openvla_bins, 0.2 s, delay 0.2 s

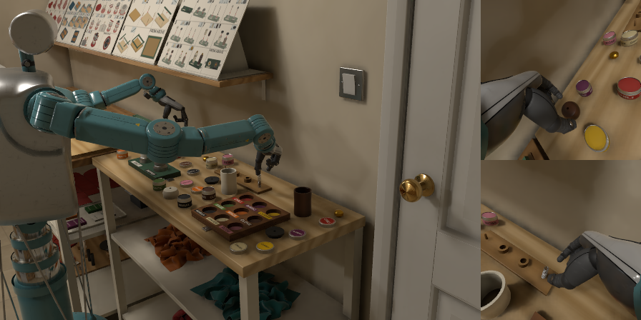R 77 31 1614, -23 78 59, 74 -25 62, 19, tips 15 23 125, 16 70 126, 6 43 74. L -266 -135 2091, 6 98 20, -99 9 -12, 35, tips 14 -13 124, 15 -81 126, 6 -44 74. Base. Camera 656, -4 -94 -34

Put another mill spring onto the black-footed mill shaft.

125 140 136 128 128 128 31 128 129 128 128 127 128 128 128 128 128 128 128 128 128 128 92 128 128 128 128 128 128 128 128 128 128 128 128
